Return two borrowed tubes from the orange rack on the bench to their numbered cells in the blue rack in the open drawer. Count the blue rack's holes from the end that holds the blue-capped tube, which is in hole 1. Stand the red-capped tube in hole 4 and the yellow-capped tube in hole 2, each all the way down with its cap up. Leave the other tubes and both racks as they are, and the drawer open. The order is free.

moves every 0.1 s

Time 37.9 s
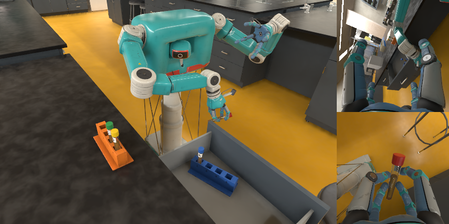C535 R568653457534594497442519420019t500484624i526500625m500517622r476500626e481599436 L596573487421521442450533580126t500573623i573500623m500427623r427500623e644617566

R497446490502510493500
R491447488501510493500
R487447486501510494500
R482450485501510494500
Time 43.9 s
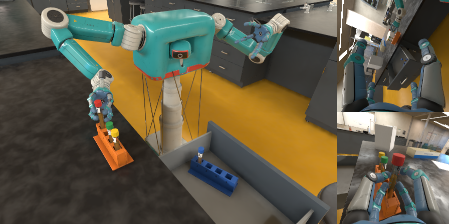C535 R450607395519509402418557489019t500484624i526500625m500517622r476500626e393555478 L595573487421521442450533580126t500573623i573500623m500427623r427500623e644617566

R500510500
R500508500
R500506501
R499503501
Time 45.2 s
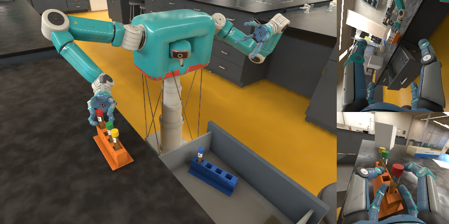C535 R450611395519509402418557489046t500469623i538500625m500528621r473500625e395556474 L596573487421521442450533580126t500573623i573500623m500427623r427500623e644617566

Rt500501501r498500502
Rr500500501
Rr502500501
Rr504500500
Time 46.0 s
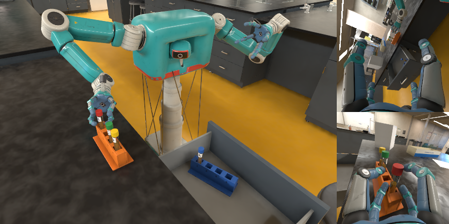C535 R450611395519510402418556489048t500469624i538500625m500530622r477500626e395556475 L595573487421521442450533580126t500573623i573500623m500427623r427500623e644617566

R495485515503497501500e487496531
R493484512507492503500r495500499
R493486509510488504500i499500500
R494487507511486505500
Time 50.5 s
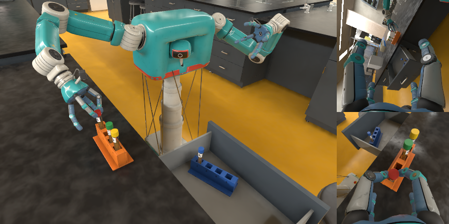C535 R445606395563571468423550459071t500482623i522500624m500567624r432500624e394549480 L596573487421521442450533580126t500573623i573500623m500427623r427500623e643616566

R500494500
R500488501
R500483501
R500480501
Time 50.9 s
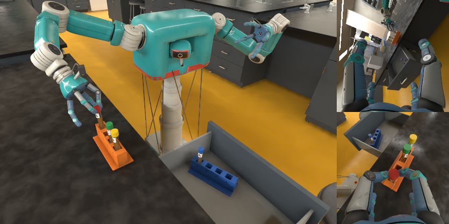C535 R446602395563571468423550459071t500482623i522500624m500567624r432500624e394549480 L595573487421521442450533580126t500573623i573500623m500427623r427500623e643616566

R499477500
R500475501
R500476501
R499478501
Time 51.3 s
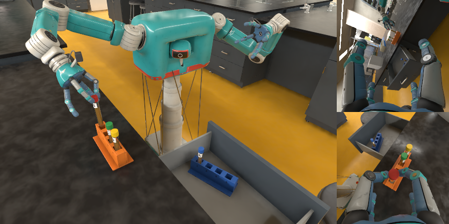C535 R445591395563571468423550459071t500482623i522500624m500567624r432500624e394548482 L595573487421521442450533580126t500573623i573500623m500427623r427500623e643616566

R500486500
R500495500
hold
hold
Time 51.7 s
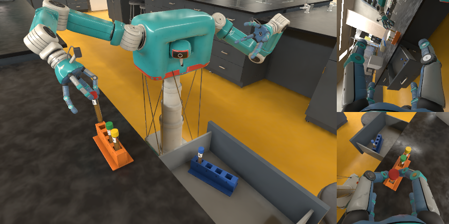C535 R445589395563571468423550459071t500482623i522500624m500567624r432500624e394548482 L595573487421521442450533580126t500573623i573500623m500427623r427500623e643616566

R510495505
R522493508
R532495507500502500500
R539499505500503500500
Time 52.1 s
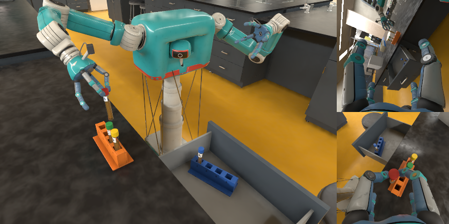C535 R456588397562571467422550461071t500482622i522500624m500567624r432500624e395547482 L595573487421521442450533580126t500573623i573500623m500427623r427500623e643616566

R545504502500504500500
R550507500500505500500
R551510498499507500500
R551512497499508500500
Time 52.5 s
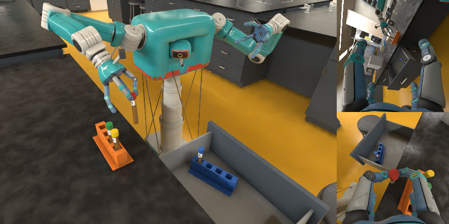C535 R475591397559571462420549466071t500482622i522500624m500567624r432500624e398548473 L595573487421521442450533580126t500573623i573500623m500427623r427500623e643616566

R550514496500507500500
R550515495500508500500
R549515494499509500500
R549515493499509500500
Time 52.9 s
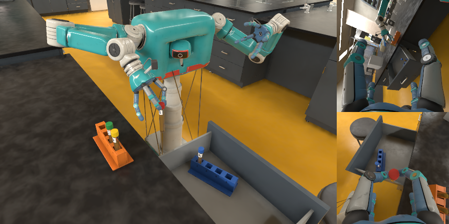C535 R500599394553571455416548477071t500482622i522500624m500567624r432500624e407558456 L595573487421521442450533580126t500573623i573500623m500427623r427500623e643616566

R549517492499508500500
R548519492499508500500
R547520492499508501500e544521469
R547519491499508501500
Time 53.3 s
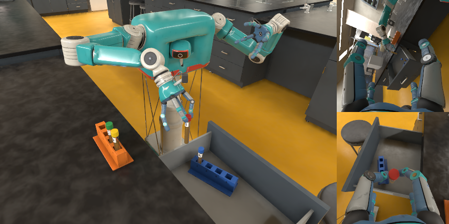C535 R521608389547571448413547486071t500482622i522500624m500567624r432500624e424569440 L595573487421521442450533580126t500573623i573500623m500427623r427500623e643617566

R547520490500507500500
R545522489500507500500
R543523489499506500500
R542523488499505500500
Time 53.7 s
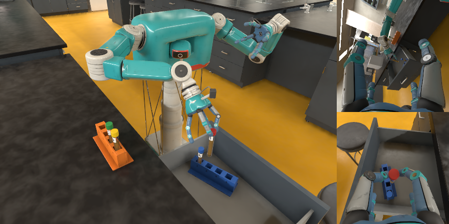C535 R541619384542571444412547495071t500482622i522500624m500567624r432500624e446578432 L596573487421521442450533580126t500573623i573500623m500427623r427500623e644616566

R538523488
R532521488
R524518489
R518516491
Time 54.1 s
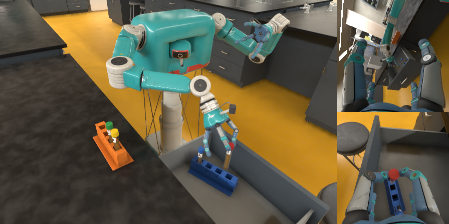C535 R554628378541571443412547496071t500482622i522500624m500567624r432500624e463585431 L596573487421521442450533580126t500573623i573500623m500427623r427500623e644616566

R513513492
R508510494
R503505497
hold
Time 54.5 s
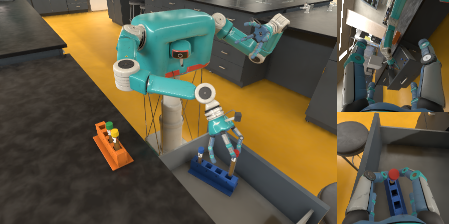C535 R557632376541571443412547496071t500482622i522500624m500567624r432500624e468588431 L596573487421521442450533580126t500573623i573500623m500427623r427500623e644617566

hold
hold
hold
R499500501
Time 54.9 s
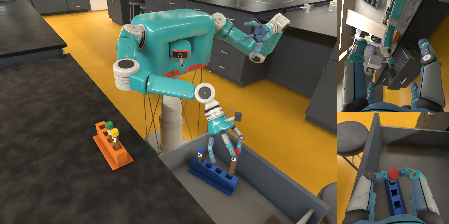C535 R557632376541571443412547496071t500482622i522500624m500567624r432500624e468588431 L596573487421521442450533580126t500573623i573500623m500427623r427500623e643617566

R498501502
R498501502
R498501502
R499503502
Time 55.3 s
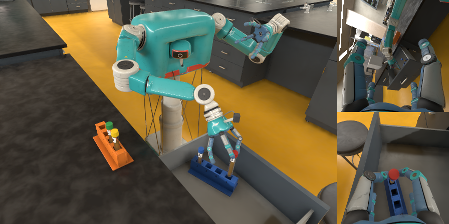C535 R557634376541571443412547496071t500482622i522500624m500567624r432500624e468589431 L596573487421521442450533580126t500573623i573500623m500427623r427500623e643617566

R499504501
R500505500
R500506501
R500509501
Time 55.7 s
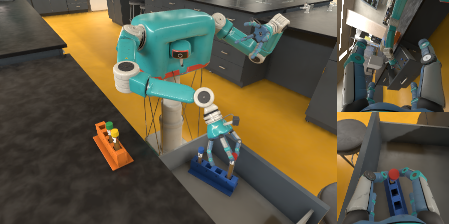C535 R557637376541571443412547496071t500482622i522500624m500567624r432500624e468590432 L596573487421521442450533580126t500573623i573500623m500427623r427500623e643617566

R499511501
R499514501
R499515500
R500513500
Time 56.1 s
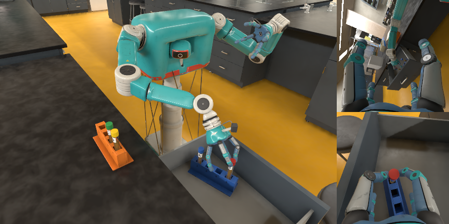C535 R557644376541571443412547496071t500482622i522500624m500567624r432500624e468594432 L596573487421521442450533580126t500573623i573500623m500427623r427500623e643617566

R500511501
R499508501
R499505501
R500502501
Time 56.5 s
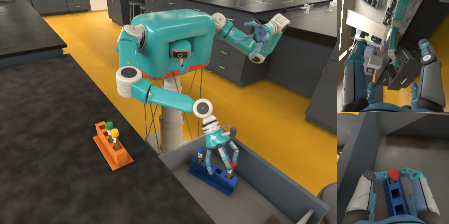C535 R557648376541571443412547496071t500482622i522500624m500567624r432500624e469596433 L596573487421521442450533580126t500573623i573500623m500427623r427500623e644617566

hold
hold
Rt500490500i509500500m500502499r498500499
Rt500487499i508500499
Rt500489498
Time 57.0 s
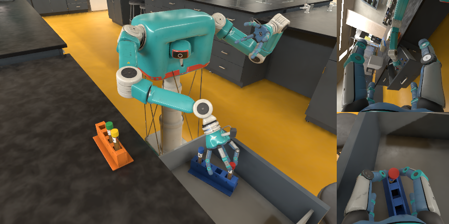C535 R557648376541571443412547496075t500479622i524500624m500568624r432500624e469596433 L596573487421521442450533580126t500573623i573500623m500427623r427500623e644617566

Rt500488499i509500499
Rt500495501i504500500m500501500
Rt500498502i502500500
Rt500502502i499500500
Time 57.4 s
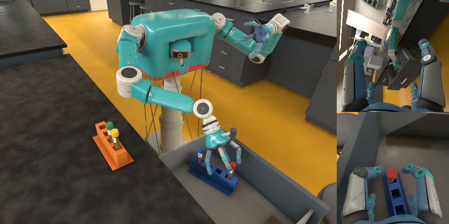C535 R557648376541571443412547496089t500467623i532500623m500570623r430500623e469596433 L596573487421521442450533580126t500573623i573500623m500427623r427500623e643617566

hold
hold
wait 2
R494491505
R488482509
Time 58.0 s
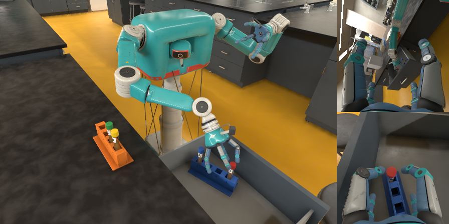C535 R555646378541571443412547496087t500469623i532500623m500570623r430500623e468596433 L596573487421521442450533580126t500573623i573500623m500427623r427500623e643617566

R480475510
R474472510e470481496
R467469510500501500500
R463466509500503500500
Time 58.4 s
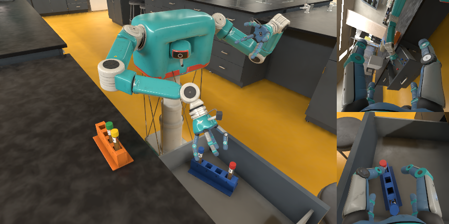C535 R543633382540571442412547497087t500469623i532500623m500570623r430500623e454588431 L596573487421521442450533580126t500573623i573500623m500427623r427500623e643617566

R461466509500504500500
R461467508500505500500
R460468506501505500500
R459469505501506499500
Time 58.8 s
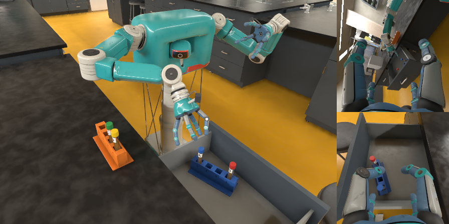C535 R526619385536571439412548504087t500469623i532500623m500570623r430500623e438579434 L596573487421521442450533580126t500573623i573500623m500427623r427500623e643617566

R458470505500506499500
R458470504500506500500
R458470503500507500500
R457471502500508499500
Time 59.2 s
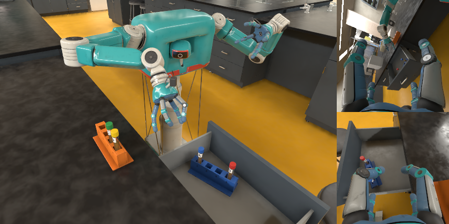C535 R507607386530570436413549512087t500469623i532500623m500570623r430500623e423570441 L596573487421521442450533580126t500573623i573500623m500427623r427500623e643617566

R456473501501508499500
R456474500501507500500
R456474498500506500500
R454476497500507499500
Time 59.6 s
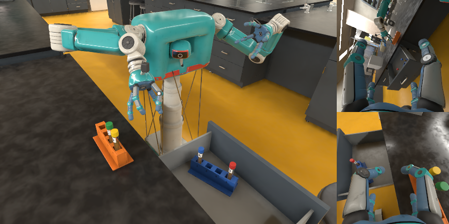C535 R490597386525571434415549521087t500469623i532500623m500570623r430500623e411560451 L596573487421521442450533580126t500573623i573500623m500427623r427500623e643617566

R453479494500507499500
R454483491500506500500
R458492485500505500500
R465502480500504500500
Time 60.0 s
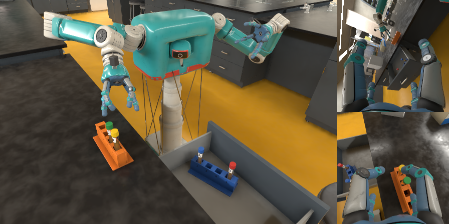C535 R470591382519571432418550529087t500469623i532500623m500570623r430500623e403553463 L595573487421521442450533580126t500573623i573500623m500427623r427500623e644617566

R478511479500504500500
R491516483
R498511490500501500500
hold
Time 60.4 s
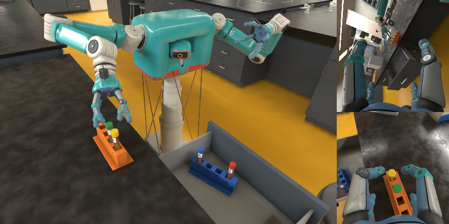C535 R464596374517571431419550532087t500469623i532500623m500570623r430500623e403555461 L596573487421521442450533580126t500573623i573500623m500427623r427500623e644617566

hold
hold
R501504498
R501509496
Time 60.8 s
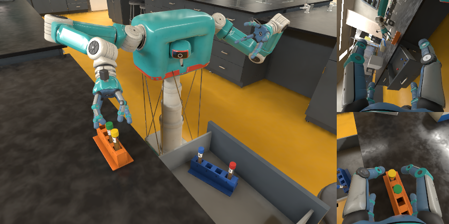C535 R465598374517571431419550532087t500469623i532500623m500570623r430500623e404556461 L596573487421521442450533580126t500573623i573500623m500427623r427500623e644617566

R501512496
R501513497
R500512499
R499510500
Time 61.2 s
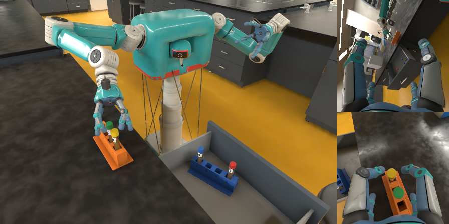C535 R465604372516571431419550532087t500469623i532500623m500570623r430500623e404557459 L596573487421521442450533580126t500573623i573500623m500427623r427500623e644617566

R500508501
R500506500500500499500
hold
hold
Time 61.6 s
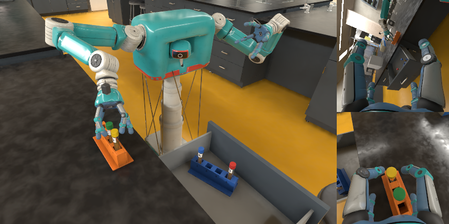C535 R465606372517571431420550532087t500469623i532500623m500570623r430500623e404558459 L596573487421521442450533580126t500573623i573500623m500427623r427500623e644617566

hold
Rt500513500i491500500
R500499501
Ri491500500
Ri493500499
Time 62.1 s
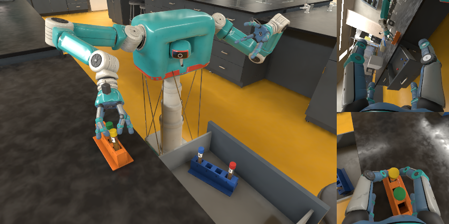C535 R465606372517571431420550532076t500480624i524500624m500570623r430500623e404558459 L596573487421521442450533580126t500573623i573500623m500427623r427500623e643617566

Rt500503499i493500499
Rt500504498i490500498
Rt500506498
Rt500507498i489500498
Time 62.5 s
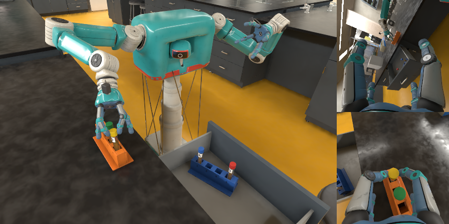C535 R465606372517571431420550532075t500481623i522500624m500570623r430500623e404558459 L596573487421521442450533580126t500573623i573500623m500427623r427500623e643617566

Rt500508498i488500497
Ri487500495
hold
hold
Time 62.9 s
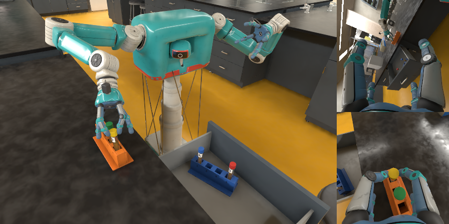C535 R465606372517570431420550532074t500482624i522500625m500570623r430500623e404558459 L596573487421521442450533580126t500573623i573500623m500427623r427500623e643617566

R499494500
R499488500
R500482500
R500479501
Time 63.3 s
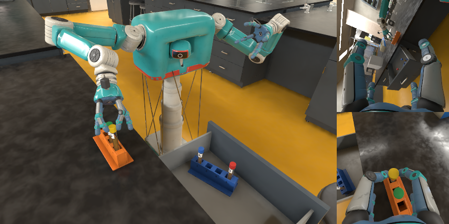C535 R465601372517571431420550532074t500482624i522500625m500570623r430500623e404557459 L596573487421521442450533580126t500573623i573500623m500427623r427500623e643617566

R500476501
R499475501
R499475501
R500479501
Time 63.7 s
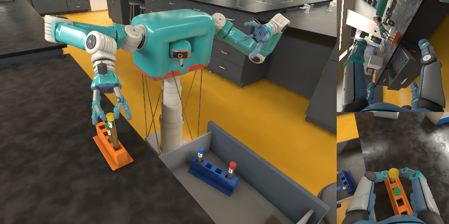C535 R465591372517571431420550532074t500482624i522500625m500570623r430500623e404556460 L596573487421521442450533580126t500573623i573500623m500427623r427500623e644617566

R500487501
hold
R499498500
hold
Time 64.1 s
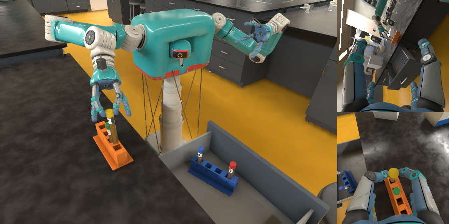C535 R465589372517571431420550532074t500482624i522500625m500570623r430500623e404555460 L595573487421521442450533580126t500573623i573500623m500427623r427500623e643617566

R502498502
R510494506
R520489510e506500493
R529488513500498500500e510500489
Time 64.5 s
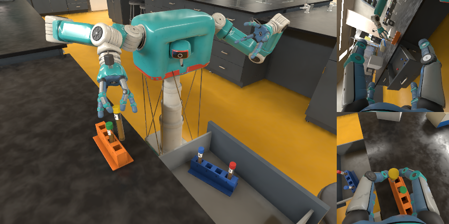C535 R471586375517571431420550532074t500482624i522500625m500570623r430500623e406556458 L595573487421521442450533580126t500573623i573500623m500427623r427500623e643617566

R536491514500496500500
R543495514500495501500
R548498513500494501500
R551502513500493500500
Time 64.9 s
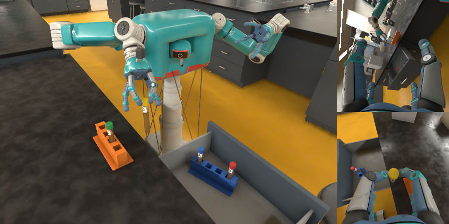C535 R491585381522571433417549525074t500482624i522500624m500570623r430500623e414558450 L596573487421521442450533580126t500573623i573500623m500427623r427500623e643617566

R551506512500493500500
R550510512500493500500
R549515511500492500500
R548519509500492500500e532513482
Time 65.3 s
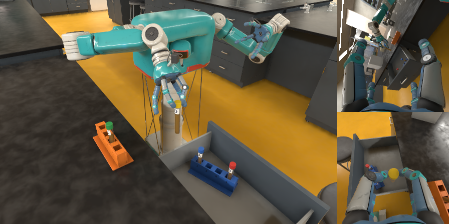C535 R513591385530571436414549515074t500482624i522500624m500570623r430500623e427564440 L596573487421521442450533580126t500573623i573500623m500427623r427500623e643617566

R546523508500492500500e533513484
R543528508500492501500e529516487
R538534507500493501500e528518489
R533539506500494500500
